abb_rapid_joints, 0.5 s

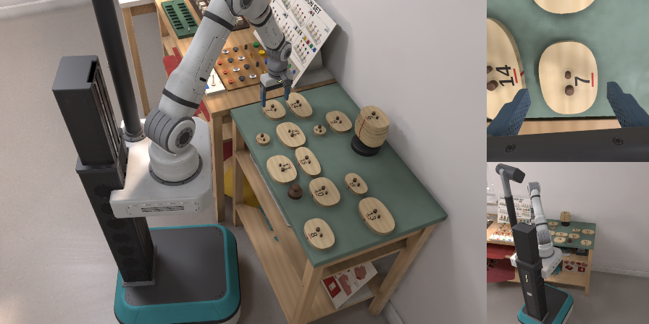R joints -44 36 111 -1 32 115, 417 346 59, 1 0 -100, -94 -34 0, 86. Torso joints 486. Base. Camera 183 -897 1156, 6 65 -76, 100 -8 1
MoveAbsJ [-44.3,36.5,111.5,-0.8,32.0,114.9], vmax, fine, tool0;
g_MoveTo 86.0;
Set_torso [486.4];
Set_base [0.0,0.0,0.0];

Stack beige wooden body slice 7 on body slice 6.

MoveAbsJ [-44.3,37.9,111.6,-0.3,30.4,114.5], vmax, fine, tool0;
